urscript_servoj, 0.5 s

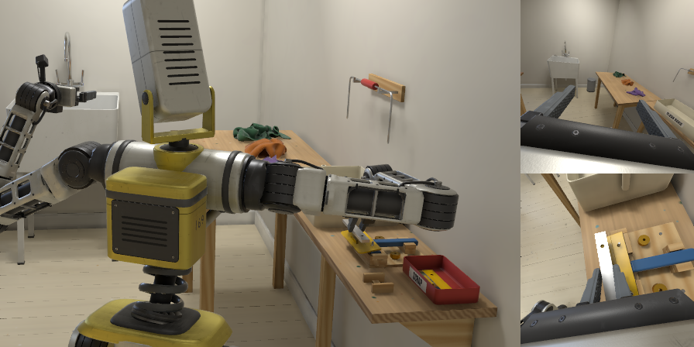R joints 64 81 -70 113 -100 50 7, 477 -322 903, 53 27 -80, 45 -90 -1, 21. L joints 0 57 61 136 -117 75 15, 372 442 1212, 99 10 -7, 10 -99 -6, 110. Torso joints 360. Base. Camera -1228 -519 1495, 93 25 -26, 27 -96 4
servoj([1.1198, 1.4125, -1.2224, 1.9784, -1.7400, 0.8746, 0.1235]) # right
rq_move(207) # right
servoj([-0.0087, 0.9955, 1.0611, 2.3737, -2.0347, 1.3139, 0.2635]) # left
rq_move(0) # left
set_torso([0.360])
set_base([0.000, 0.000, 0.0000])

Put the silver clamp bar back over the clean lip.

servoj([1.1059, 1.3853, -1.2170, 1.8463, -1.6652, 0.8555, -0.0151]) # right
rq_move(255) # right
